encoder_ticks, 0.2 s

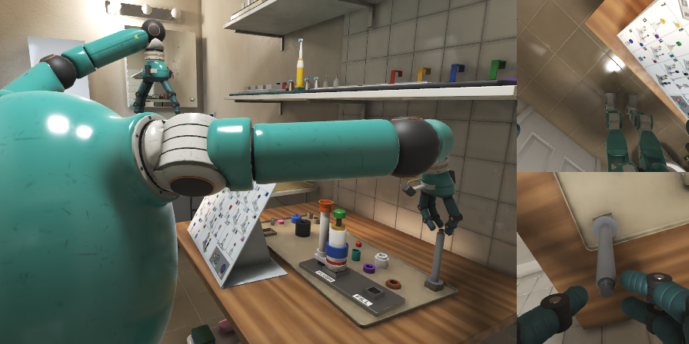R joints 61 85 -52 64 81 -81 -38, 484 -650 173, 12 -23 -96, 85 53 -2, 25, tips 0 -20 144, 12 21 146, -12 22 146. L joints 116 55 -67 71 -72 115 -43, 492 193 441, 0 0 -100, 0 -100 0, 126, tips 0 75 145, 12 -74 147, -12 -74 147. Torso joints 482. Base. Camera -388 -502 463, 91 35 -21, 36 -93 1
2742,3016,1460,2771,2969,1130,1621,25,0,-20,144,12,21,146,-12,22,146,3363,2678,1290,2852,1228,3357,1553,126,0,75,145,12,-74,147,-12,-74,147,482,0,0,2048

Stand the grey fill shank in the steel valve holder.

2721,3007,1459,2772,2967,1154,1627,26,0,-23,146,12,22,147,-12,22,147,3363,2678,1290,2852,1228,3357,1553,126,0,75,145,12,-74,147,-12,-74,147,483,0,0,2048
